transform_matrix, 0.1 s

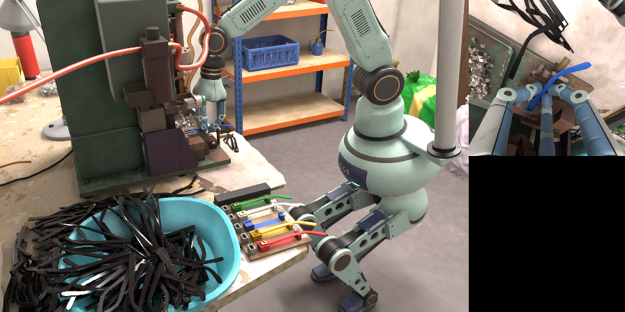R 498 -103 82, 13 0 -99, 1 100 0, 8, tips 0 -17 147, 8 5 147, -8 5 146. Base. Camera 847 926 593, -34 -80 -49, -92 40 -3
matrix: -0.991 0.010 0.133 0.498 0.010 1.000 -0.003 -0.103 -0.133 -0.001 -0.991 0.082; gripper: 0.008; thumb: 0.000 -0.017 0.147; index: 0.008 0.005 0.147; middle: -0.008 0.005 0.146
base: 0.000 0.000 0.000

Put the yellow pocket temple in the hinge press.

matrix: -0.991 0.010 0.133 0.499 0.010 1.000 -0.003 -0.103 -0.133 -0.001 -0.991 0.082; thumb: 0.000 -0.014 0.147; middle: -0.011 0.004 0.147
